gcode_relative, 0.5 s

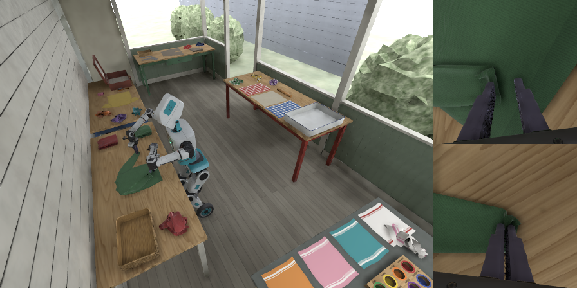R 464 -380 14, 0 0 -100, -65 -76 0, 3. L 385 -1 34, 36 22 -91, -77 -48 -42, 30. Base. Camera 387 1572 1506, -32 -70 -64, -89 45 -5

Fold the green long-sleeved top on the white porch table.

T1 G91 G1 X-0.8 Y2.7 Z24.5 A-1.9 B-0.1 C5.4 S1.5
T2 G91 G1 X-11.6 Y-6.6 Z51.2 A-0.4 B0.1 C-0.1 S44.2
